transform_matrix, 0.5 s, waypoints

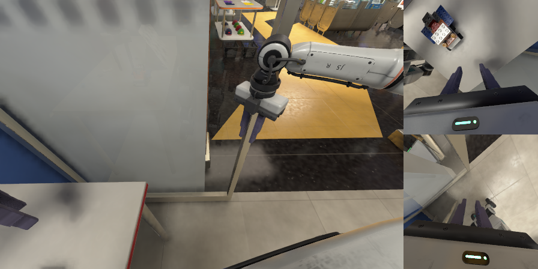R 449 -260 178, 0 1 -100, -87 -50 0, 28. L 360 346 178, 0 0 -100, 74 67 0, 54. Base. Head -15 47. Camera 147 -21 563, 66 -18 -73, -26 -97 0
right matrix: 0.496 -0.868 -0.001 0.449 -0.868 -0.496 0.007 -0.260 -0.006 -0.003 -1.000 0.178; gripper: 0.028
left matrix: -0.675 0.738 0.000 0.360 0.738 0.675 -0.001 0.346 -0.001 -0.001 -1.000 0.178; gripper: 0.054
base: 0.000 0.000 0.000
head: -0.262 0.821

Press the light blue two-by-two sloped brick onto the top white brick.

right matrix: 0.496 -0.868 0.000 0.449 -0.868 -0.496 0.006 -0.260 -0.006 -0.003 -1.000 0.178
left matrix: -0.403 0.915 -0.011 0.361 0.915 0.403 0.023 0.455 0.026 -0.001 -1.000 0.179
head: -0.260 0.821
